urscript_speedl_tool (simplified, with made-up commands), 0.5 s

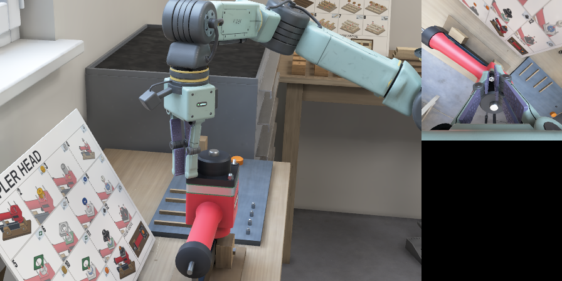R -27 428 1042, 0 100 -1, -51 1 86, 10. Base. Camera 628, 1 34 94, 100 -3 0

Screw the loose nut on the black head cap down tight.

speedl(in_tool([-0.006, -0.014, 0.000, -0.01, -0.01, -1.79]), a=5)
rq_move(203)
set_base([0.000, 0.000, 0.000])
